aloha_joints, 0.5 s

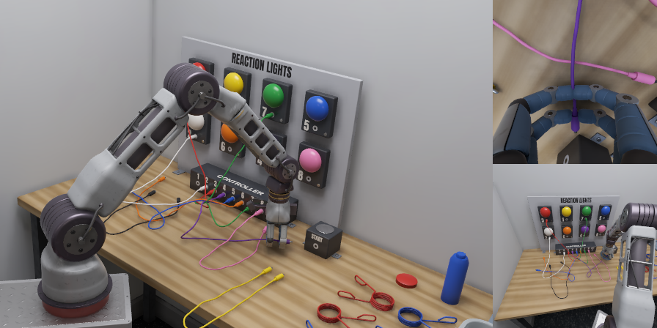R joints 72 38 99 -1 42 -57, 488 -559 15, 0 -3 -100, 97 -25 1, 0, tips 18 -5 128, 18 4 128, -18 10 128, -18 -11 129. Torso joints 301. Base. Camera -925 -73 893, 89 -24 -39, -23 -97 8
[1.264, 0.661, 1.722, -0.012, 0.735, -1.001, 0.00, 0.018, -0.005, 0.128, 0.018, 0.004, 0.128, -0.018, 0.010, 0.128, -0.018, -0.011, 0.129, 0.301, 0.000, 0.000, 0.000]

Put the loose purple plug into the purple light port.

[1.197, 0.520, 1.758, -0.052, 0.739, -1.235, 0.00, 0.018, 0.012, 0.114, 0.018, -0.023, 0.104, -0.018, -0.018, 0.105, -0.018, 0.018, 0.105, 0.301, 0.000, 0.000, 0.000]
